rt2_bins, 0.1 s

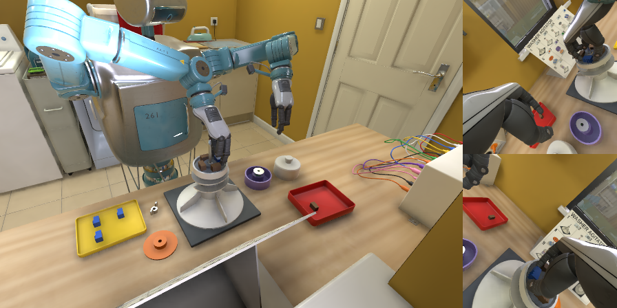R 498 16 970, 0 -1 -100, 99 -10 0, 16, tips 16 25 124, 16 69 125, 7 44 66. L 506 224 1010, 0 0 -100, -91 42 0, 18, tips 15 -24 124, 15 -70 126, 6 -44 74. Base. Camera 932 -271 1328, -66 51 -56, 58 81 4

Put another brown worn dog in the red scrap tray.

0 128 128 130 128 128 128 208 128 127 128 128 128 128 128 128 128 128 128 128 128 128 128 209 128 128 128 128 128 128 128 128 128 128 128 128
